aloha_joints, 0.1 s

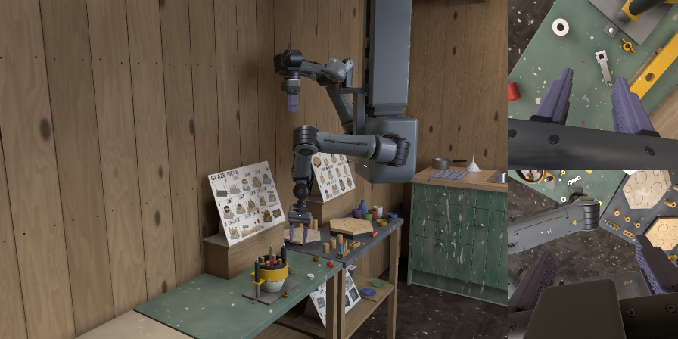R joints 157 -1 -141 69 80 104 -64, 392 5 693, 0 0 -100, 0 -100 0, 94. L joints 102 6 -126 112 -69 -5 90, 384 99 143, 11 25 -96, 97 -22 6, 46. Torso joints 755. Base. Camera 632 1813 774, -4 -98 -18, -100 4 -2
[1.772, 0.106, -2.195, 1.947, -1.206, -0.079, 1.568, 0.49, 2.744, -0.010, -2.463, 1.205, 1.389, 1.814, -1.117, 1.00, 0.755, 0.000, 0.000, 0.000]

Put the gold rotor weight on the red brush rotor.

[1.683, 0.080, -2.164, 1.945, -1.161, -0.134, 1.705, 0.49, 2.743, -0.006, -2.456, 1.203, 1.377, 1.820, -1.123, 1.00, 0.753, 0.000, 0.000, 0.000]
